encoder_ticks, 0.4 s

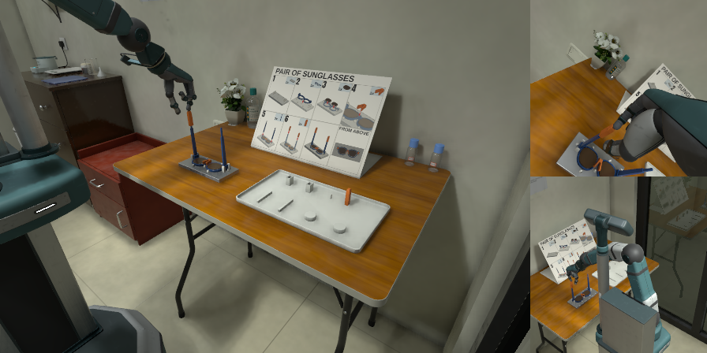R joints -89 12 114 17 0, 55 532 190, 0 1 -100, 1 100 1, 12, tips 15 27 124, 15 65 125, 6 44 74. Torso joints 516. Base. Camera 813 2 433, -56 67 -48, 77 63 -2
1037,2184,3343,2236,2044,12,15,27,124,15,65,125,6,44,74,516,0,0,2048

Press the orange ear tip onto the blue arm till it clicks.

1038,2200,3350,2220,2043,13,15,27,124,15,67,125,6,44,74,516,0,0,2048
